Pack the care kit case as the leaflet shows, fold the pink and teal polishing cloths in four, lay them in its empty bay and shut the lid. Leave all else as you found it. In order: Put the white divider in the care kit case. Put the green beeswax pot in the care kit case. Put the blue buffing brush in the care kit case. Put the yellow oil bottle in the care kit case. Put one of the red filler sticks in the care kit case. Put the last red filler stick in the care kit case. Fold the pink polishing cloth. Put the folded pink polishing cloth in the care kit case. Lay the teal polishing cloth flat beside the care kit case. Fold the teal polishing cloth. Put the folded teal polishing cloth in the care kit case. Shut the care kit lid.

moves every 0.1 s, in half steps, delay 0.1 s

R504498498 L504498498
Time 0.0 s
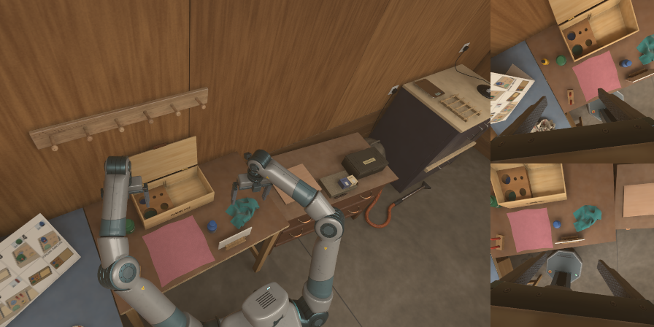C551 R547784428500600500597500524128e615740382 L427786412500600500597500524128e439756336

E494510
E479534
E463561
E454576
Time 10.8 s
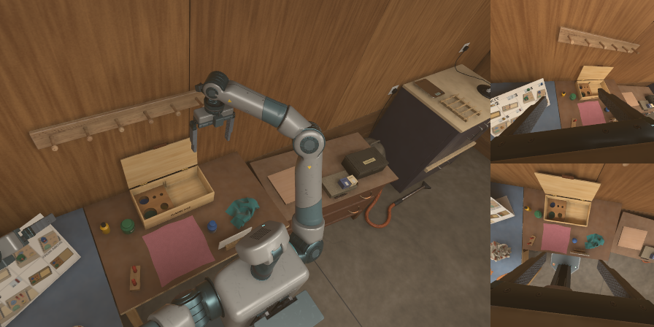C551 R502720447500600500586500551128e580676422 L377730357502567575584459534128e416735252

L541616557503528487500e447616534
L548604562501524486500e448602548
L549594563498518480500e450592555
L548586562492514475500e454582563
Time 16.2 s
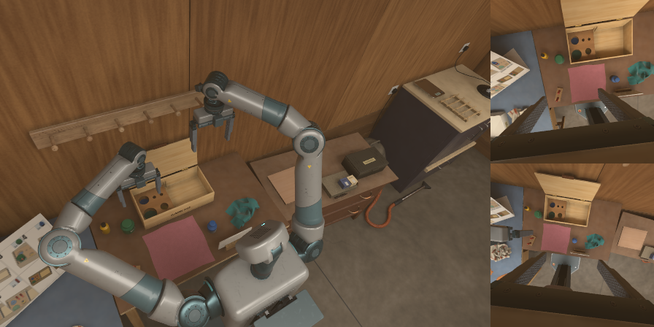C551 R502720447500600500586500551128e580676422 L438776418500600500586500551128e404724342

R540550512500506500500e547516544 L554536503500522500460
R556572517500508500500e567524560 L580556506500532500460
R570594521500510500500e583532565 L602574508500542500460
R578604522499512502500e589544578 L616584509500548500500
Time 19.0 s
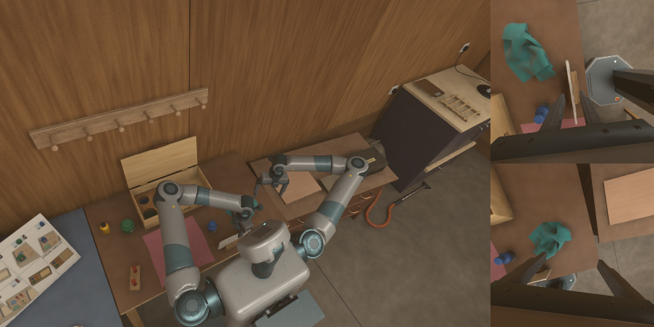C551 R584842474500600499600501509128e666757458 L545858426500600500550500413037e464767416

R517524504
R507508501
R501500498
hold
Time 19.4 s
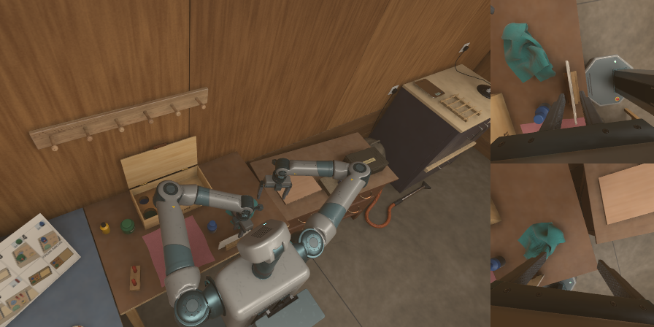C551 R589849475500600500600500506128e669761456 L545858426500600500550500414037e464767416

hold
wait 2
R497496495 L495498496
R498494493
hold
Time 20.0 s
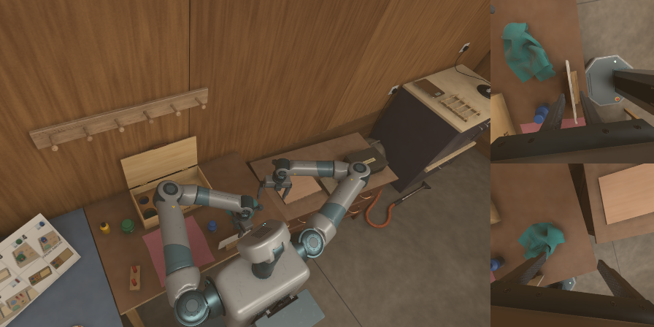C551 R589849475500600500600500506128e669761456 L545858426500600500550500414037e464767416

hold
R500498497
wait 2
L497510497
L495522496500502500500
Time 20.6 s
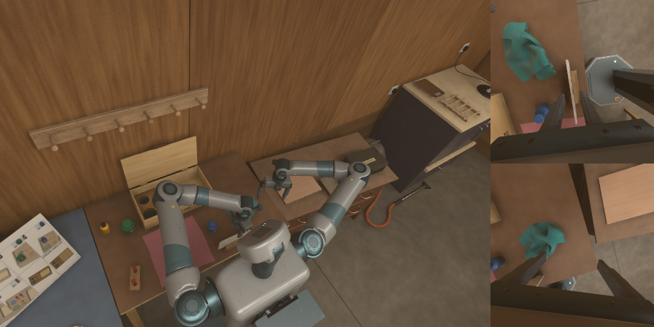C551 R589848475500600500600500506128e669761456 L545858426500600500550500414037e464767416

L495538496
L495548496
L497552497e504534501
L498552496e504530501
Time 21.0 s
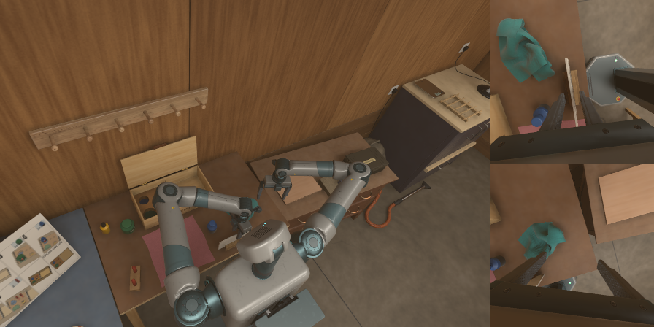C551 R589848475500600500600500506128e669761456 L544863426500600500549500413037e464771416

L500544497
L501536496
L500522497
L500510497
